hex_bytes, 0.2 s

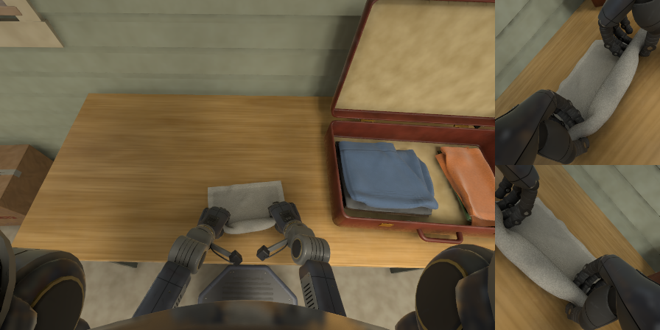R 94 743 218, 0 99 11, -30 -11 95, 22, tips 15 29 124, 21 67 125, 4 67 125, -12 64 122, -28 66 109. L -82 741 196, 0 100 5, -31 5 -95, 18, tips 15 -31 124, 21 -64 125, 4 -64 125, -13 -59 122, -28 -61 109. Base. Head 1 60. Camera 1560, 0 87 50, 100 0 0

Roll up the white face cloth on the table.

7FF80B7EF89082C800BB58008008008008008008008008008008158008008128007FA7EE7F57708327FFD2D8008008008008008008008177FE800800800800810800800800800800800
